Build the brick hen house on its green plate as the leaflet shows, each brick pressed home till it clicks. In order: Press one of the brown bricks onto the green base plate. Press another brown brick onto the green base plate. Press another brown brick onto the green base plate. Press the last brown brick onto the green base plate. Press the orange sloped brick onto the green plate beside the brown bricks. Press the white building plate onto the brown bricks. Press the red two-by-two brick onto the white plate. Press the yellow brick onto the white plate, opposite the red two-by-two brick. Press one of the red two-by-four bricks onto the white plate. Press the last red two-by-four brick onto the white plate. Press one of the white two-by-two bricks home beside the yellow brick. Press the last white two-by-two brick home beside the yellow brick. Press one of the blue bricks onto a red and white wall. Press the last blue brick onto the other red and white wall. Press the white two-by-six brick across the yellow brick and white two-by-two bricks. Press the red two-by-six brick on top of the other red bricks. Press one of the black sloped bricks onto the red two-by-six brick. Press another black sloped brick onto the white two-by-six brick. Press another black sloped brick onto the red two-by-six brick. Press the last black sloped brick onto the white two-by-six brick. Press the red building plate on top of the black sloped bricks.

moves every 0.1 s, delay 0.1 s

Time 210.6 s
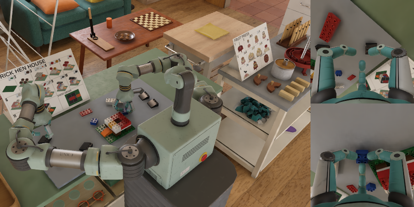C540 R473772552500600500478500402025t500479632i518510633m482510633e540708574 L388752483500600500405500468032t500524632i521488632m480488632e400704414

Rt500503500i496497500m504497500
R502499500t500501499i497499498m503498498
R502498500t500502498i495498496m505497496
R502496500
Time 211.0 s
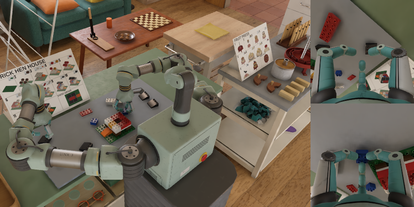C540 R473772552500600500478500402023t500480633i516509633m483509634e540708573 L388752483500600500405500468032t500524632i521488632m480488632e400704414

R501489500
R501480499t500503498m506497496
R499467496500497500500i495497497m507497496
R496458490500494500500t500504498i494497497m508497495
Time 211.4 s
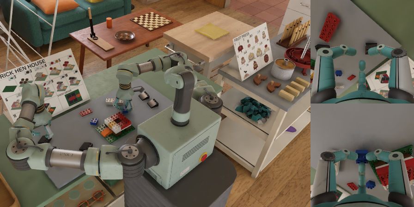C540 R473768552500600500478500402023t500480632i516509632m483509633e540706574 L388752483500600500405500468032t500524632i521488632m480488632e400704414

R489454477500487500500t500505497i493496496m508496494
R482458463500480500500
R477472454500476500500t500506497i492496495m509495494
R476486453500476500500t500506496i491495494m510494493
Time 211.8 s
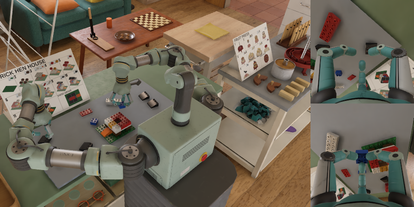C540 R469754543500600500495500400022t500480632i516509632m483509633e536696571 L388752483500600500405500468032t500524632i521488632m480488632e400704414

R481500461499479500500t500507496i490495494m511494493
R486506471499484500500m511494492
R493508483500490500500t500508495i489494493m512493491
R497507492500494500500
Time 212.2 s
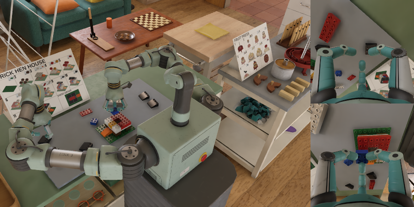C540 R462754529500600500520500402022t500480632i516509632m483509633e523694565 L388752483500600500405500468032t500524632i521488632m480488632e400704414

Rt500509494i488493491m513492490
hold
Rt500510494i487493491m514492489
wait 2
R503503499501501499500
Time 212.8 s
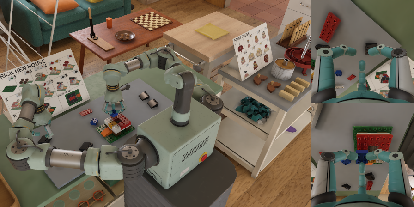C540 R461755529500600500523500403022t500480632i516509632m483509633e522695564 L388752483500600500405500468032t500524632i521488632m480488632e400704414

R503507499502502498500
R503508499502502497500
R501506500
R501502500
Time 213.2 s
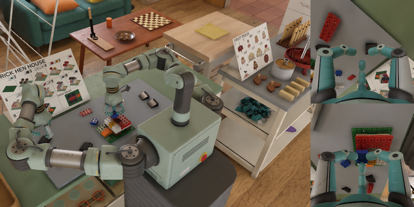C540 R462758529503600502521501402022t500480632i516509632m483509633e521695564 L388752483500600500405500468032t500524632i521488632m480488632e400704414

hold
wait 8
R501500499
R501501499
hold
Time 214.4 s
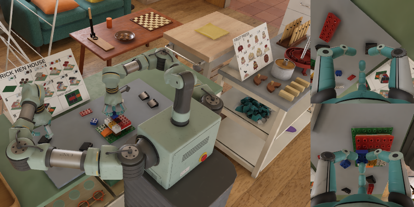C540 R461758529503600502521501402022t500480632i516509632m483509633e520696563 L388752483500600500405500468032t500524632i521488632m480488632e400704414

R502501500
R502501500
R502505500e498509500
R502509500
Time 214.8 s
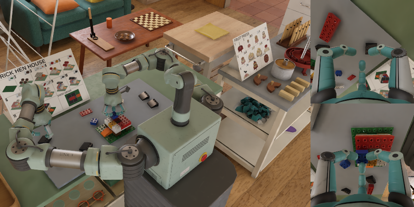C540 R461758529503600502521501402022t500480632i516509632m483509633e520696563 L388752483500600500405500468032t500524632i521488632m480488632e400704414

R502512500
R502514500
R502511500
R502512500
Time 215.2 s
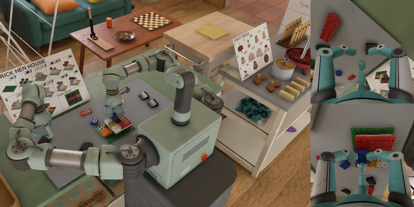C540 R461760529502600502520502402023t500480631i517509631m483510632e520698564 L388752483500600500405500468032t500524632i521488632m480488632e400704414

hold
hold
R502508500
R502505500
R502502500
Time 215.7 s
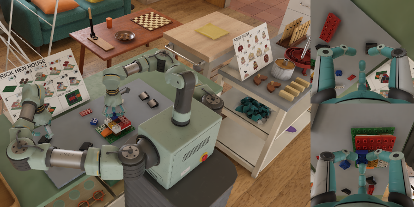C540 R461760529502600502520502402023t500480631i517509631m483510631e520698564 L388752483500600500405500468032t500524632i521488632m480488632e400704415

R502500500
R502499500
hold
hold
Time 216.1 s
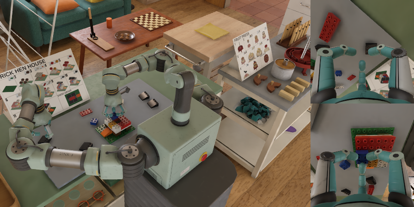C540 R461760529503600502521501402023t500480631i516510632m483510632e520698564 L388752483500600500405500468032t500524632i521488632m480488632e400704414

Rt500507496i489494493m511494493
Rt500502499i496498498m504498498
Rt500499500i501500500m499500500
Rt500498500i502501500m498501500
Rt500497500i503502500m497502500
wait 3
Rm498501501
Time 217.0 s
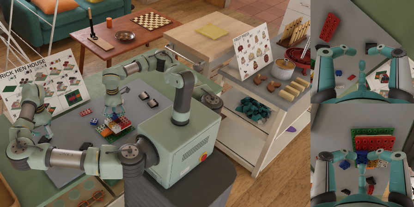C540 R462760529503600502521501402029t500477631i519511632m481511631e520698564 L388752483500600500405500468032t500524632i521488632m480488632e400704414

R501498500
R501495500m498502501
R500490500500498500500
R496485500500495500500m499501500
R485484500500487501500t500499501i501500501
R472486501499480501500m500499500
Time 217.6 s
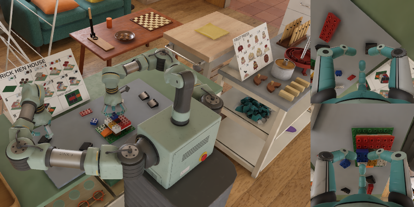C540 R460757529503600502524501403030t500477631i519511632m479512632e519695563 L388752483500600500405500468032t500524632i521488632m480488632e400704414

R458493502499471502500i501501501
R449500502499467502500
R450512502499467502500
R457521502499471502500
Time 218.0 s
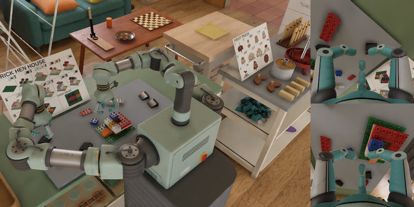C540 R445755529501600501555500416031t500476632i520512633m479512632e509693554 L388752483500600500405500468032t500524632i521488632m480488632e400704414

R472527501499479501500
R484526501499486501500
R494519500500493501500
R499512500
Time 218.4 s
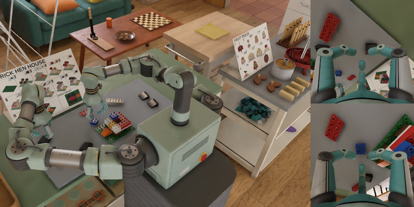C540 R435764530501600500574499432031t500476632i520512633m479512632e503698549 L388752483500600500405500468032t500524632i521488632m480488632e400704414

hold
hold
hold
R502506501500499500500
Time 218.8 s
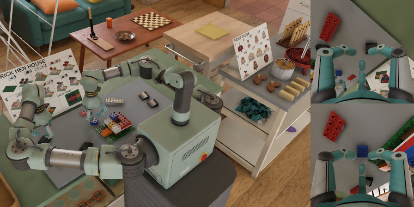C540 R435766530500600500575500433031t500476632i520512633m479512632e502699549 L388752483500600500405500468032t500524632i521488632m480488632e400704414

R503513502
R503517502
R502513501
R502508500
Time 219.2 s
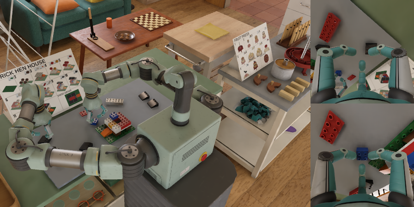C540 R435770530500600500575500434031t500476632i520512633m479512632e503702549 L388752483500600500405500468032t500524632i521488632m480488632e400704414

R502504499
hold
hold
hold
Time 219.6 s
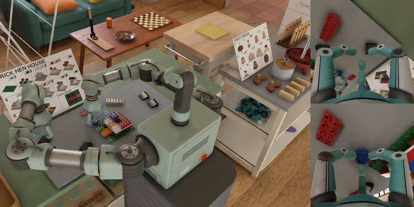C540 R435772530500600500575500434031t500476632i520512633m479512632e502703549 L388752483500600500405500468032t500524632i521488632m480488632e400704414

R502499500t500505500i496497500m504498500
hold
Ri496497500
R502499499t500503500i496498500m504498500
Rt500500499i498499499m502499499
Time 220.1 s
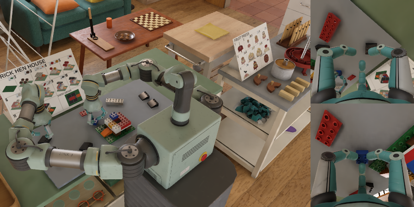C540 R435772530500600500575500434023t500480633i517510633m483510633e503703549 L388752483500600500405500468032t500524632i521488632m480488632e400704414

Rt500502498i496498497m504498497
R502498500
R502496500
R502488500i496498498m505498497
R503480499500501500500t500503499m505497497
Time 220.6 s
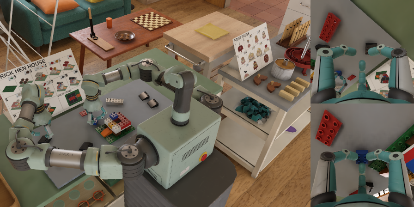C540 R435772530500600500575500434023t500480632i516509632m483510632e503703550 L388752483500600500405500468032t500524632i521488632m480488632e400704414

R507468498500504500500t500503498i495497497m506497496
R515459495500508500500t500504498i494497497m507496496
R529454490500514501500i493496496
R544455485500520500500t500505497m508495495
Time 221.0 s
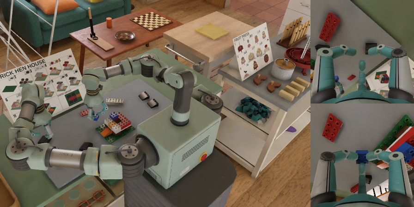C540 R439759529500600500570500428023t500480632i516509632m483510632e506695552 L388752483500600500405500468032t500524632i521488632m480488632e400704414

R557464481500525500500i492495495m509495495
R563474479500527500500t500506497i491495495m509495494e533494525
R562487479499526500500t500507496i490495494m510494493
R557496480499524499500
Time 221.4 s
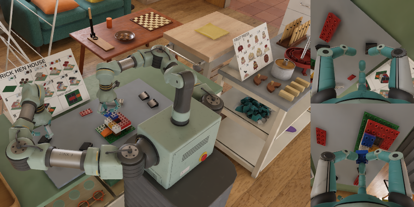C540 R459749522499600501545501411023t500480632i516509632m483510632e518690561 L388752483500600500405500468032t500524632i521488632m480488632e400704414

R545503484499520499500t500508495i489494492m511493492
R533507488499516499500
R519508493500511499500t500509495i488493492m513493491
R511507496
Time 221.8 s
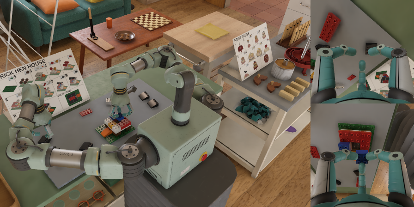C540 R471751518499600500527500404023t500480632i516509632m483510632e523693565 L388752483500600500405500468032t500524632i521488632m480488632e400704414

Rt500509494i487493491m514492490
hold
R501499500499500500500
hold
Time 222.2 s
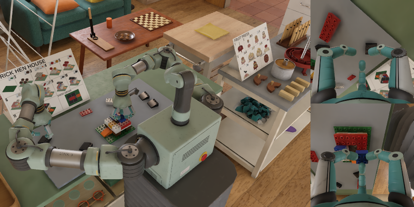C540 R473752517500600500523500403023t500480632i516509632m483510632e523695565 L388752483500600500405500468032t500524632i521488632m480488632e400704414

hold
R501500500502502498500
R501502500503503497500
R500506499
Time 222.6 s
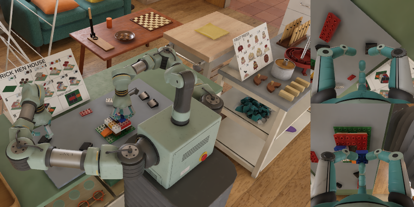C540 R473752517501600501522500403023t500480632i516509632m483510632e523695565 L388752483500600500405500468032t500524632i521488632m480488632e400704414

R501509500
R501511500
R502510500
R502508500
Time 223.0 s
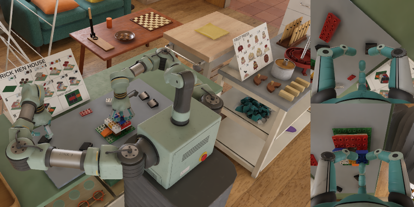C540 R472756517503600502521502402023t500480632i516509632m483510632e521696564 L388752483500600500405500468032t500524632i521488632m480488632e400704414

R502505499
R501502500
hold
hold
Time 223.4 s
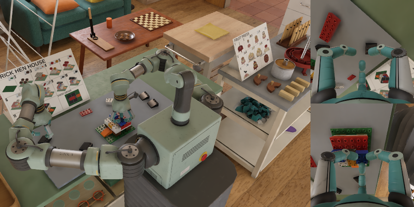C540 R472758517503600502521501402023t500480632i516509632m483510632e521698564 L388752483500600500405500468032t500524632i521488632m480488632e400704414

R502499500
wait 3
R502499500501500500500
hold
R502500500
R501501499m513491490
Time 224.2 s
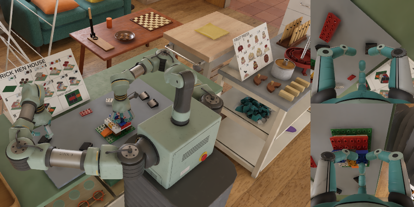C540 R473758517503600503521502402023t500480632i516509632m483510632e521698564 L388752483500600500405500468032t500524632i521488632m480488632e400704414

hold
R501501500
R502501500
R502502500
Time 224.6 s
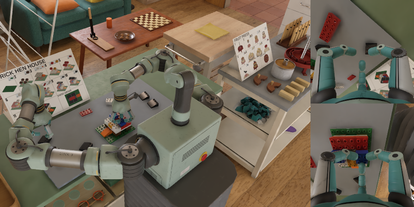C540 R472759517503600503521502402023t500480632i516509632m483509632e521698564 L388752483500600500405500468032t500524632i521488632m480488632e400704414

R502505500
R502509500
R502511500
R502512500
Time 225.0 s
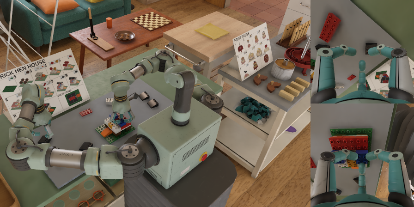C540 R472759517503600503521503402023t500480632i516509632m483509632e521699564 L388752483500600500405500468032t500524632i521488632m480488632e400704414

R502512500
Rm514493492
hold
hold
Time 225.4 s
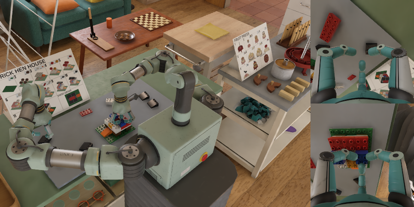C540 R472760517502600503521503402023t500480630i517509630m483509630e521699564 L388752483500600500405500468032t500524632i521488632m480488632e400704414

R502508500
R502505500
R502502500
R502500500
R502500500
R502500500
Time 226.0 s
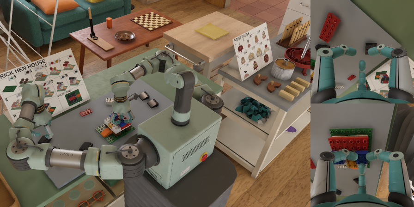C540 R472760517503600503521502402023t500480631i516509631m483510631e521699564 L388753483500600500405500468032t500524632i521488632m480488632e400704414

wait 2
Rt500505498i493496496m507496496
Rt500500499i499500500m501500500
Rt500498500i501501500m499501500
Rt500497500i503502500m497502500
hold
Rt500498500i502501500
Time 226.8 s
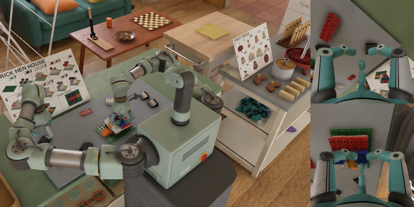C540 R472760517503600503521502402026t500478631i518510631m482510631e521699564 L388752483500600500405500468032t500524632i521488632m480488632e400704414

hold
Rm498501501
R501498500
R501497500m498501502
R501492501
R500486503500502500500
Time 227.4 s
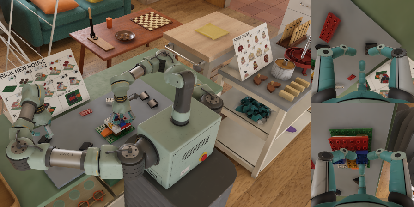C540 R472759517503600503521502402030t500477631i519511631m479511632e521699564 L388752483500600500405500468032t500524632i521488632m480488632e400704414

R496482512500506500500i501501500
R491483526500512501500t500500501i501501501
R484487541500518501500i502501501
R479492555499522501500
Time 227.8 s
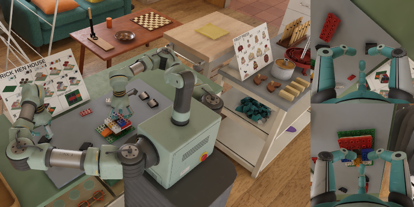C540 R469754524503600502509502400031t500477632i520511632m479512633e524695566 L388752483500600500405500468032t500524632i521488632m480488632e400704414

R475497562499523501500
R473502566499524502500
R473506566500523502500t500499500
R473510565501524502500
